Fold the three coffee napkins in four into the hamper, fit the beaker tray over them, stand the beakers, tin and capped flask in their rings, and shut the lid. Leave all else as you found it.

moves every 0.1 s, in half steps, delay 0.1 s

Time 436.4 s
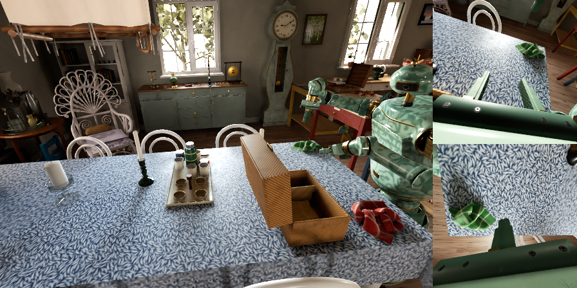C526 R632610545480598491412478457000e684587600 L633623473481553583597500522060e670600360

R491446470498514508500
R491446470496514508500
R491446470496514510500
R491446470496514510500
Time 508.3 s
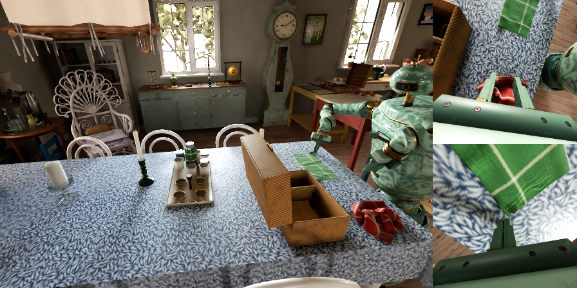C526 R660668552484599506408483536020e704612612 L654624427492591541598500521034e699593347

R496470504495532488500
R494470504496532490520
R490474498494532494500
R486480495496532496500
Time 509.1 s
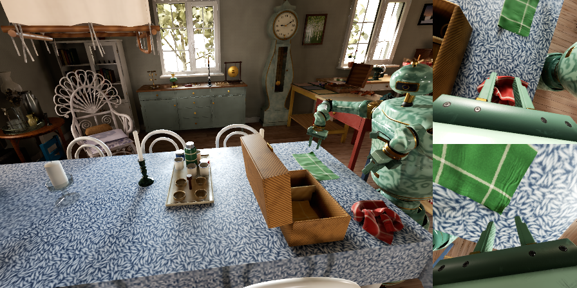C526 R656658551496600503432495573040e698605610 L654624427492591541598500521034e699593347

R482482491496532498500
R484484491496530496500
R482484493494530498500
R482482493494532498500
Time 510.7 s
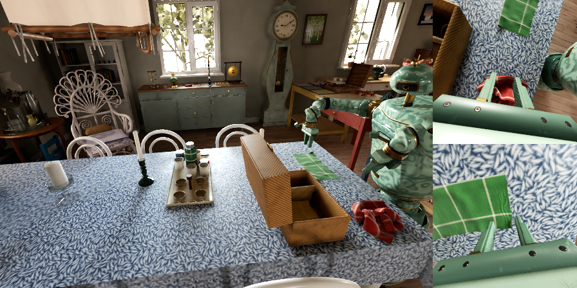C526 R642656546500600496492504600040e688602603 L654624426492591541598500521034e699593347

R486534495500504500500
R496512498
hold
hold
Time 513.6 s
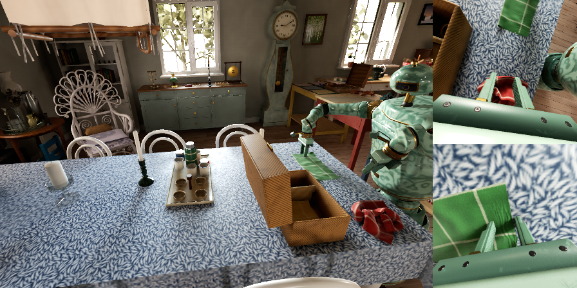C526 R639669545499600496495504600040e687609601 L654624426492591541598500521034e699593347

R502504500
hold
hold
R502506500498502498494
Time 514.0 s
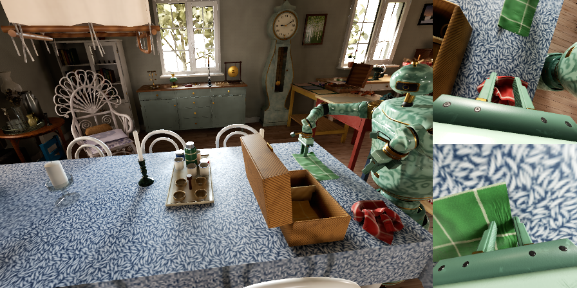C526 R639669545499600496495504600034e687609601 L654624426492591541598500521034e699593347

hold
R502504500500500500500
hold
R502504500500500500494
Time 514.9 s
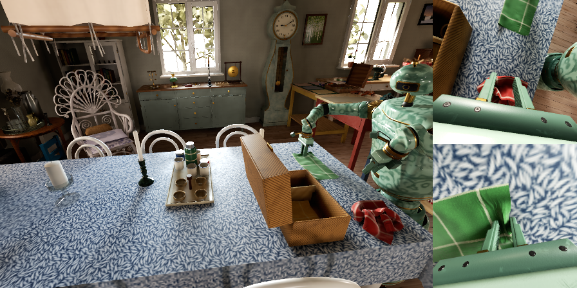C526 R639669545499600496496504600022e687609601 L654624426492591541598500521034e699593347

R502506502
hold
R502504500500500500494
hold
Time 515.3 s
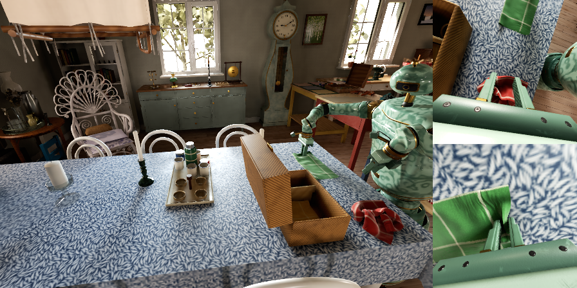C526 R639669545499600495496505600011e687609601 L654624426492591541598500521034e699593347

R500506502
hold
R502506502502500498497
R502506502502500498497
hold
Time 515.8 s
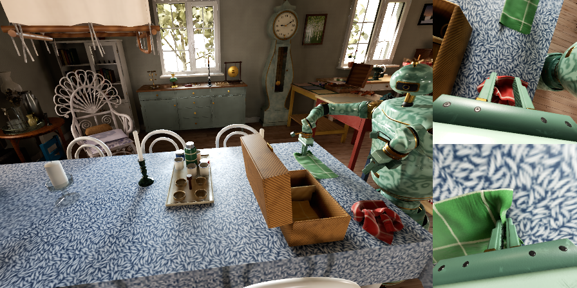C526 R639669545500600495496505600007e687609601 L654624426492591541598500521034e699593347

hold
R502504502
hold
R500506500500500500495
hold
R502504500
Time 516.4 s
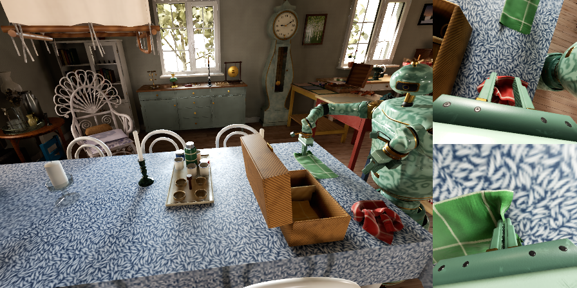C526 R639669545500600495496505600002e687609601 L654624427492591541598500521034e699593347

hold
R502506500
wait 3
R500500500500498500500
R502498500500496498500
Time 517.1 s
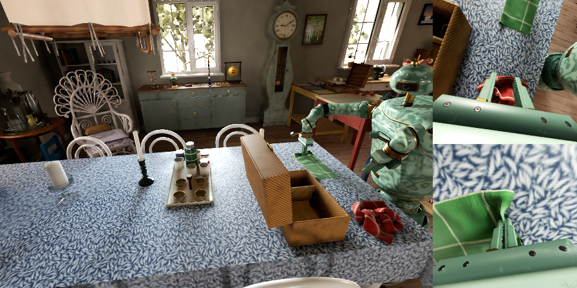C526 R639669545500600495496505600002e687609601 L654624426492591541598500521034e699593347

R502490496
R502480492
R502474490
R504474492
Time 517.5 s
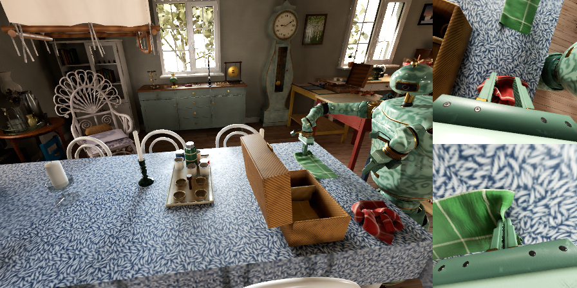C526 R639666544500600495495505600002e686608601 L654624426492591541598500521034e699593347

R502474492
R502476492
R502484494
hold
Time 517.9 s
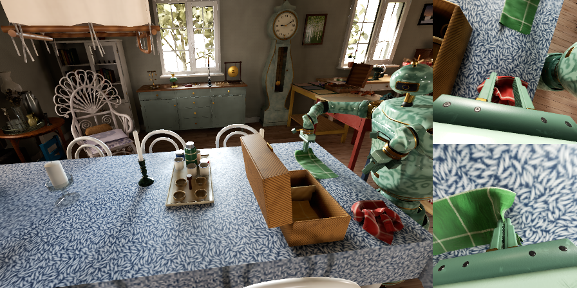C526 R639661542500600495495505600002e685604600 L654624426492591541598500521034e699593347

hold
hold
R502488494
R501474486498500500500
R501468482
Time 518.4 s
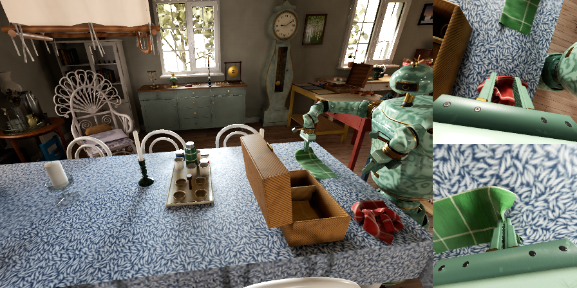C526 R639660541500600495495505600002e685604600 L654624427492591541598500521034e699593347

R501470482496500500500
R503470482
R503470482496500500500
R503474478
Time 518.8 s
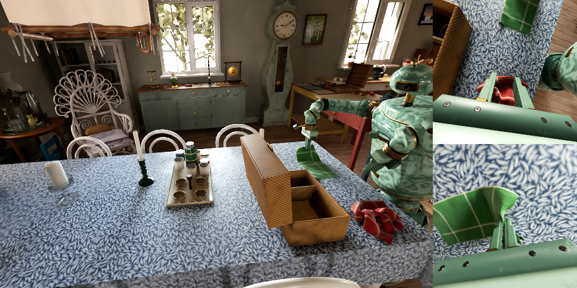C526 R640653537500600493494507600002e683600599 L654624427492591541598500521034e699593347

R503478474500500500500
R503482472502498500500
R503482472504498500500
R505480472
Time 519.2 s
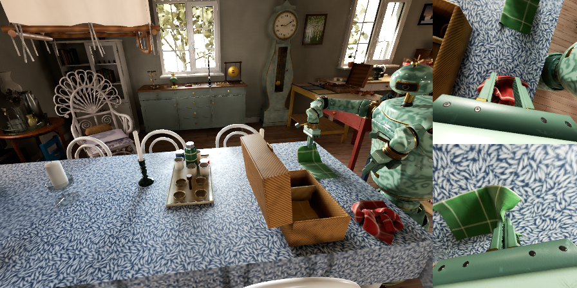C526 R640648531500600493494507600002e679596595 L654624427492591541598500521034e699593347

R503480472502500500500
R503482472502500500500
R503482470502500500500
R504484466506500500500
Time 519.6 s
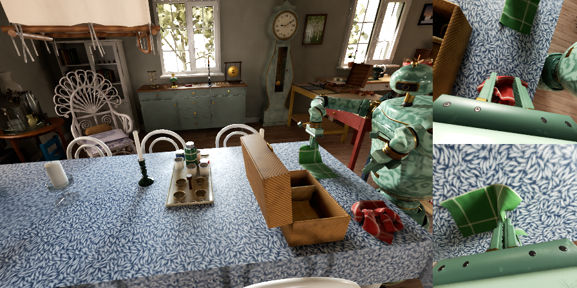C526 R640644525501600495494505600002e675592590 L654624427492591541598500521034e699593347

R504488460508498502500
R504492458508498502500
R504492458508500502500
R504492458510500502500
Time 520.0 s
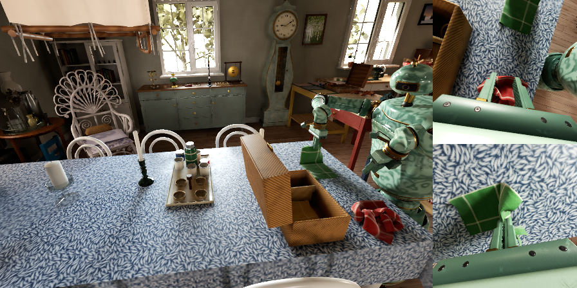C526 R641642516500600501493499600002e669587581 L654624427492591541598500521034e699593347

R504492458510498502500e476486449
R504500458510498502500
R504508460510500502500
R504512460510500502500
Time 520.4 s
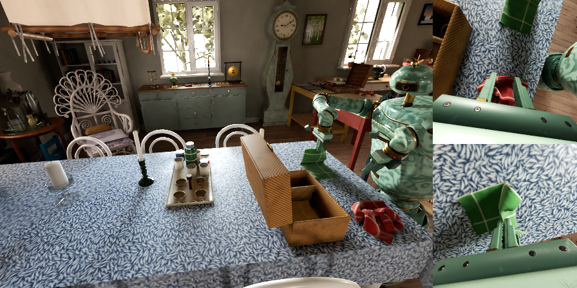C526 R641642508499600508492492599002e665585573 L654624427492591541598500521034e699593347

R504512460510498502500
R504512460510498502500
R504512462510500502500
R504516466510500502500
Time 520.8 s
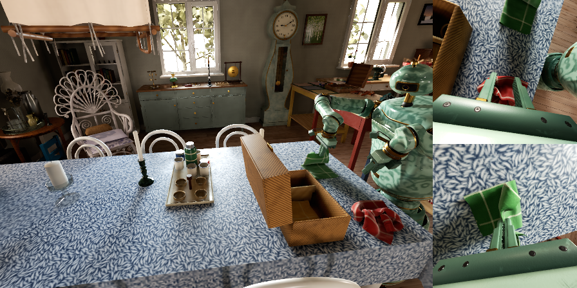C526 R642645499499599516492484598002e662583561 L654624426492591541598500521034e699593347

R503522472508498502500
R503524474508498502500
R503524472508500502500
R503524472510500502500
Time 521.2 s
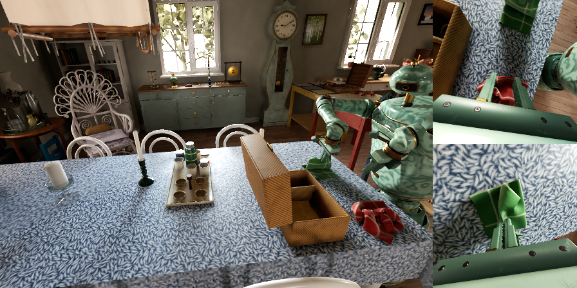C526 R642650493498597523492477597002e660584551 L654624427492591541598500521034e699593347

R503522474508498502500
R503514484
hold
R500498500500500500500
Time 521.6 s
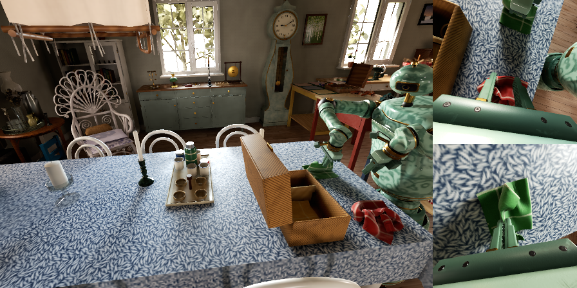C526 R643654488497596527491472596002e659585542 L654624426492591541598500521034e699593347

hold
hold
hold
R502500502
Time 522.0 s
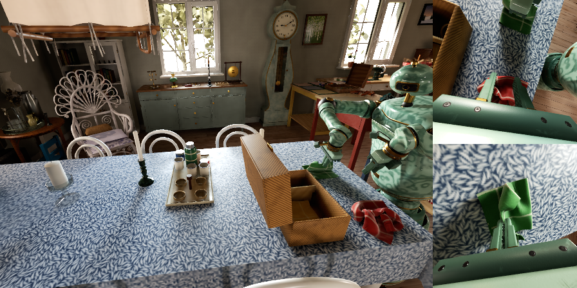C526 R643653488497596528491472596002e659585542 L654624426492591541598500521034e699593347

R502500500504500500500
R502508496514500501500e501506468
R502516492526500503500e505502438
R502520492532500505500e508500422
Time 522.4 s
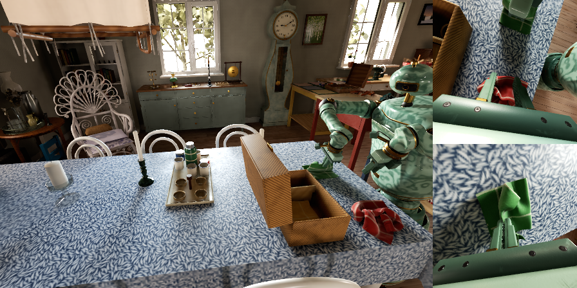C526 R643656488497593537491463592002e659586535 L654624427492591541598500521034e699593347

R502518490530500505500
R504518492522500503500
R502516494514500503500
R502516496510500502500
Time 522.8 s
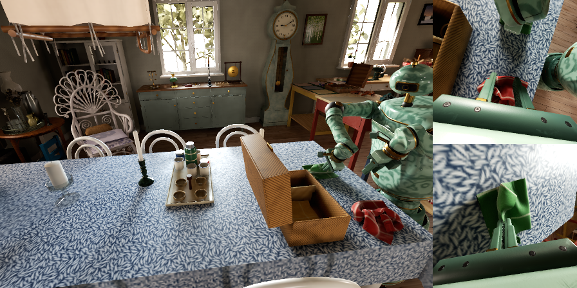C526 R643659486495585552492448585002e661586524 L654624426492591541598500521034e699593347

R502516494508500502500e505524478
R502516494508500502500e503532480
R502516494508500502500e505526482
R502510498
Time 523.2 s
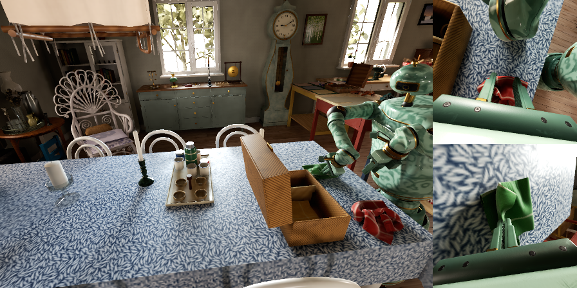C526 R643663485495581558493442581002e662592518 L654624426492591541598499521034e699593347

hold
hold
hold
R500502500500500500514
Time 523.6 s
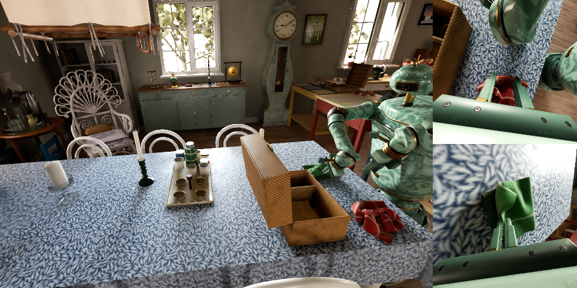C526 R643664485495581558493441581002e663593518 L654624427492591541598500521034e699593347

R500504500498500498500
R500504500496500498500
R502502498494500500500
R506504492486500499500
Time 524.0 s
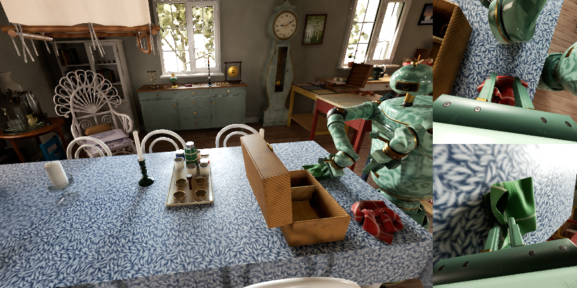C526 R643665484495583556493444582016e662593519 L654624426492591541598500521034e699593347

R509504484476500497500
R513504479472500497500
R513502479474500497500
R509502482478500497500
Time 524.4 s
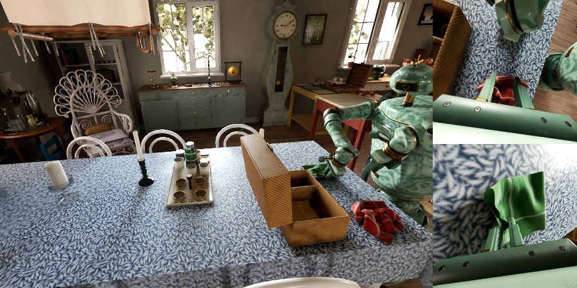C526 R645666480497591540492460591016e660595526 L654624427492591541598500521034e699593347

R507500482482500499500
R507500482484500499500
R507500484484500499500
R505498484484500499500
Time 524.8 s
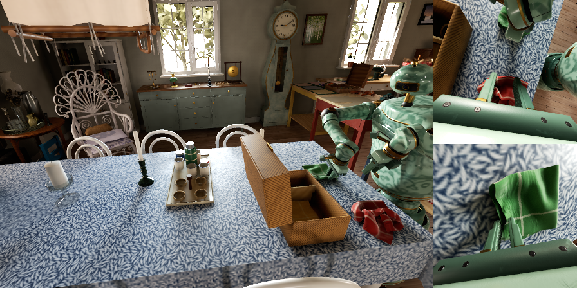C526 R646666477498595530491470595016e660597529 L654624426492591541598500521034e699593347

R505498486486500499500e499518518
R504498490490500498500
hold
hold
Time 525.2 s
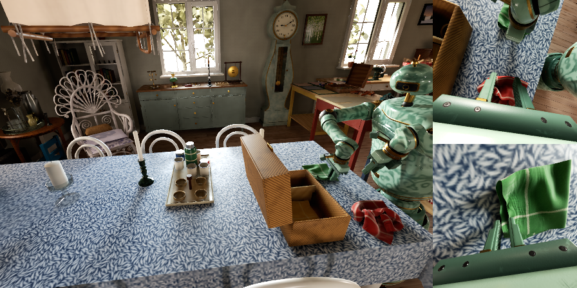C526 R647666474498598521491479597016e659600533 L654624426492591541598500521034e699593347

hold
R502482500494500500500
R504464502488500501500
R502454502486500499500
R500456504486500499500
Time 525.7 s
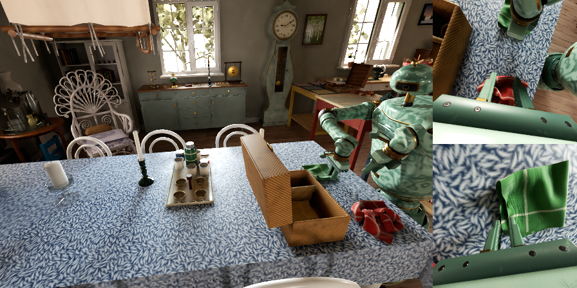C526 R647662474498599517491483598016e659598536 L654624426492591541598499521034e699593347

R497458514488498499500
R493460528490496498500
R490460537492496498500
R490462537492498498500
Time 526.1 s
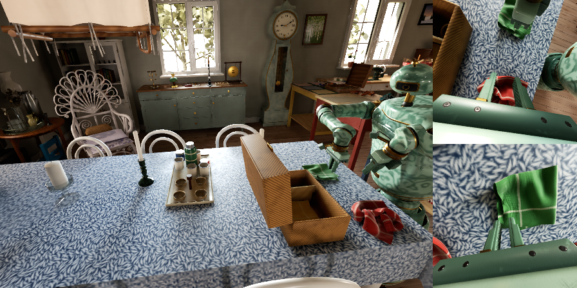C526 R646653477499600507490493599016e659594545 L654624426492591541598500521034e699593347

R490462537492498498500
R490464535492498498500e506496546
R495476522496498498500
hold
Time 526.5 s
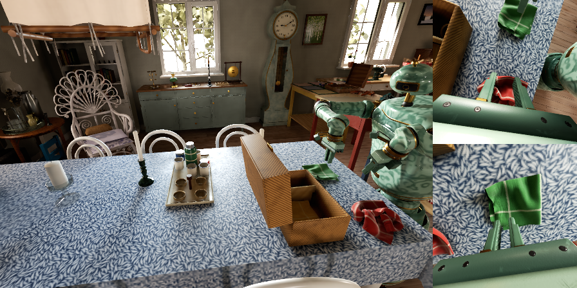C526 R644645485499600501488499599016e660592555 L654624426492591541598500521034e699593347

hold
hold
R497492522498488504514 L500502508498500500492
R494486544496474508500 L501506516496500500500
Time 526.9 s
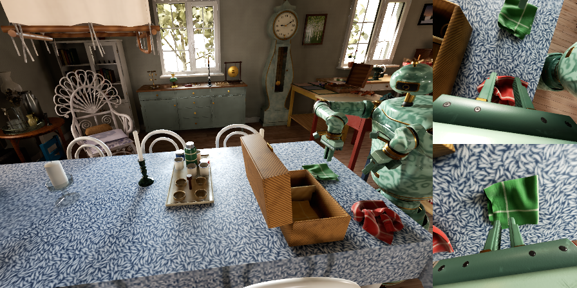C526 R644644486500600500487500599016e660592556 L654624426492591541598500521034e699593347

R492484554496470508500 L501508520496502500500
R494482552496470508500 L499508518496502498500
R494482552496470508500 L499508516496500498500
R492482552496468508500 L499508518496500500500
